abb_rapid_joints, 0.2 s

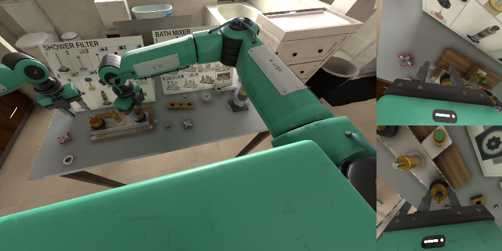R joints 96 2 -99 91 -84 82 25, 506 119 84, -1 -1 -100, 89 -45 -1, 41. L joints 106 61 -111 106 95 -81 -121, 562 359 95, 1 0 -100, 29 -96 1, 52. Torso joints 599. Base. Camera 122 -15 526, 52 -13 -85, -24 -97 0
T_ROB_R: MoveAbsJ [95.7,2.2,-98.6,90.7,-83.9,82.1,24.6], vmax, fine, tool0;
T_ROB_R: g_MoveTo 41.2;
T_ROB_L: MoveAbsJ [105.7,61.4,-110.6,105.8,94.9,-80.8,-120.7], vmax, fine, tool0;
T_ROB_L: g_MoveTo 52.1;
Set_torso [598.9];
Set_base [0.0,0.0,0.0];

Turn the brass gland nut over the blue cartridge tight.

T_ROB_R: MoveAbsJ [96.8,1.8,-100.0,90.7,-83.6,80.8,51.3], vmax, fine, tool0;
T_ROB_R: g_MoveTo 31.2;
T_ROB_L: MoveAbsJ [105.6,61.4,-110.7,105.7,94.8,-80.6,-120.7], vmax, fine, tool0;
Set_torso [600.4];
Set_base [0.1,0.1,0.0];
